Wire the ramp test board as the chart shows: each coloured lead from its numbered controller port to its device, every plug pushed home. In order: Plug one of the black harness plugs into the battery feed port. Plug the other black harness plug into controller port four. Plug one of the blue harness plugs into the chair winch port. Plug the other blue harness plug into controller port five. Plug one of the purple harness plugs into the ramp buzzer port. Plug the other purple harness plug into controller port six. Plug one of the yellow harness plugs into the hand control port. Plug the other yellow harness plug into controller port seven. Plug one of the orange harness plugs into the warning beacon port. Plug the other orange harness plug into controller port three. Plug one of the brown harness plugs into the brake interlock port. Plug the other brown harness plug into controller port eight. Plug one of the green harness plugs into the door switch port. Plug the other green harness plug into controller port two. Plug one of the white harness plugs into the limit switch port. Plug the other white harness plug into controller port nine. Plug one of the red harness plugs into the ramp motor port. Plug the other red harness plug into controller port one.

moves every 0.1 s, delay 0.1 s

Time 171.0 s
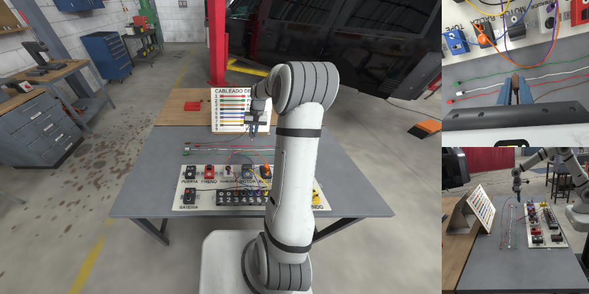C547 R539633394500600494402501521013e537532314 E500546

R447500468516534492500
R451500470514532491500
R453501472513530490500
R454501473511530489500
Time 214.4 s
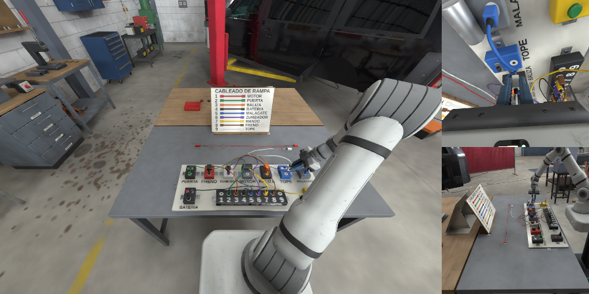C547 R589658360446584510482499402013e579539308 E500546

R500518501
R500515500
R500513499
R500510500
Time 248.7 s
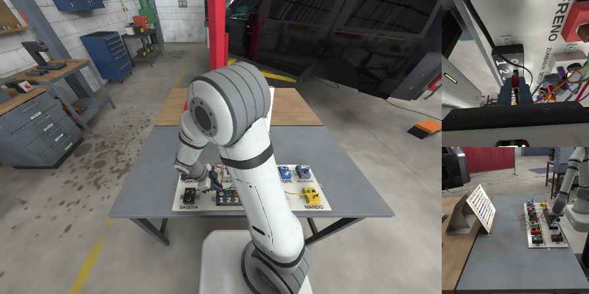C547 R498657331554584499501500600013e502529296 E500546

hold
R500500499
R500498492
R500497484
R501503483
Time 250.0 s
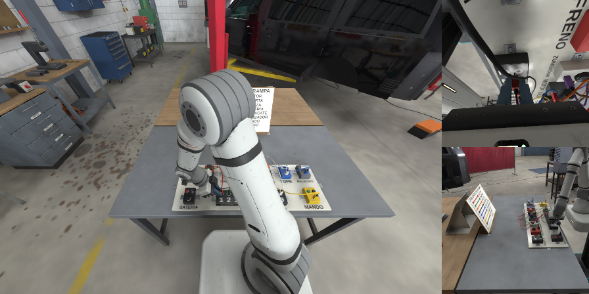C547 R498664330554584499501500600013e497532299 E500546

R500503503
R500506500
R500509499
R500511500
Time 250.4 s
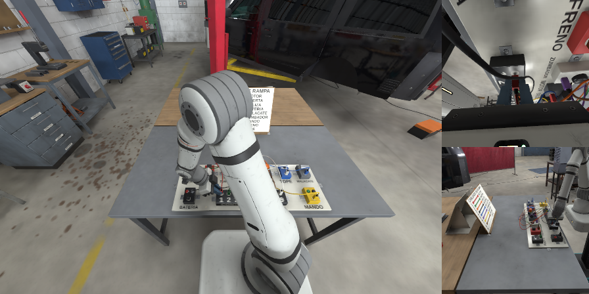C547 R498665332554584499501500600013e497533301 E500546

R501511500
hold
R501506500
hold
hold
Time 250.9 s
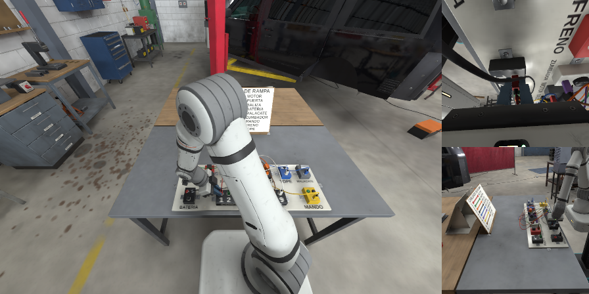C547 R498667332555583500501500600013e495535303 E500546

R501502500
R500499500
hold
hold
R500499500500500500510
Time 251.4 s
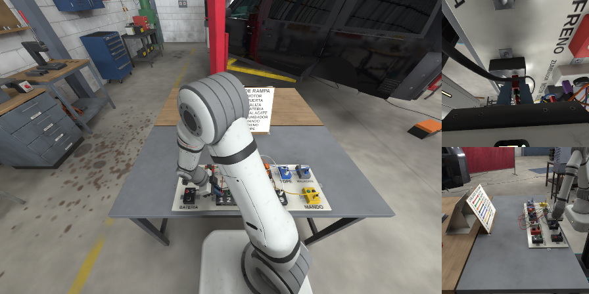C547 R498667331554584499501500600013e496534302 E500546

R500499500500500500505
hold
hold
hold
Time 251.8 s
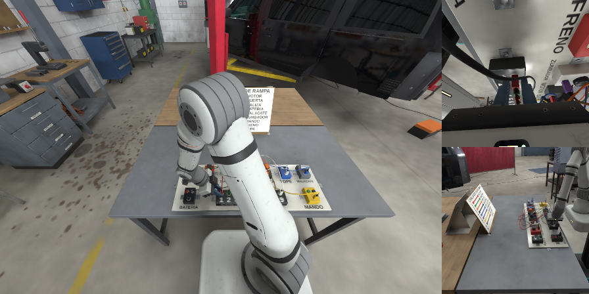C547 R498667331554584499501500600018e496534302 E500546

hold
R500499500
R498496500
R495491500
R490483500
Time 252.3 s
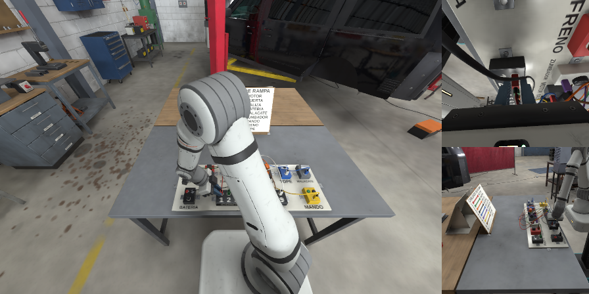C547 R498666331554584499501500600018e496534302 E500546

R486474500
R486463500
R490454500
R495444503500500502500
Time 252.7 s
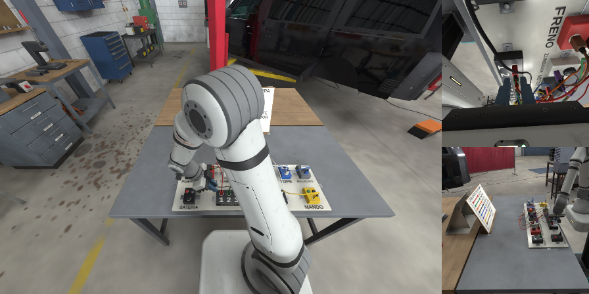C547 R493654331554584499501500600018e500530296 E500546

R500437507500500504500
R505435516500501508500
R509437524500501513500
R512440533500500517500
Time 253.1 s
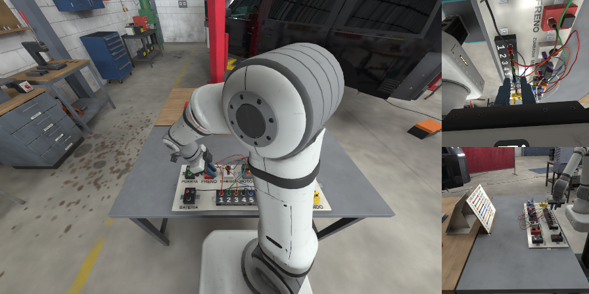C547 R493628336546589500501500600018e514521283 E500546

R513441536500500519500
R513444537500500520500
R512449534500500519500
R509461527500500514500
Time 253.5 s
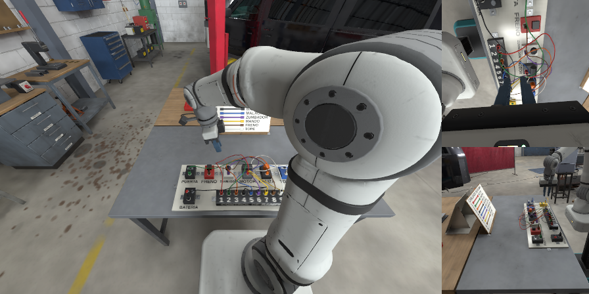C547 R498605350520598500501500600018e528517274 E500546

R506474517500500509500
R502488509
hold
hold
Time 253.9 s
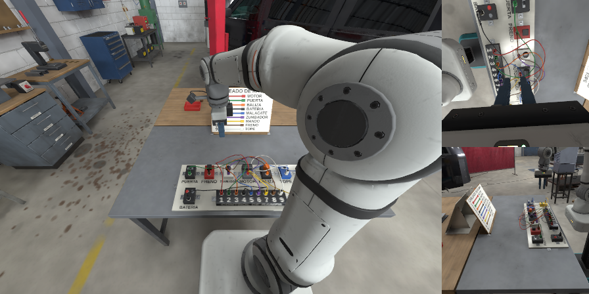C547 R500595356509600500501500600018e531517273 E500546

hold
hold
hold
hold
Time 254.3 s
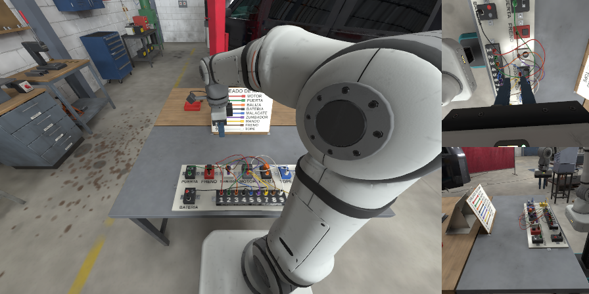C547 R500595356509600500501500600018e531517273 E500546

hold
hold
hold
hold
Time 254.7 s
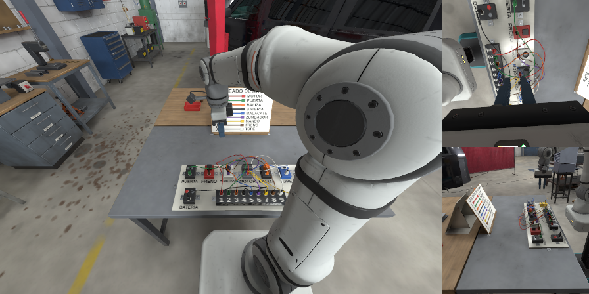C547 R500595356509600500501500600018e531517273 E500546

done
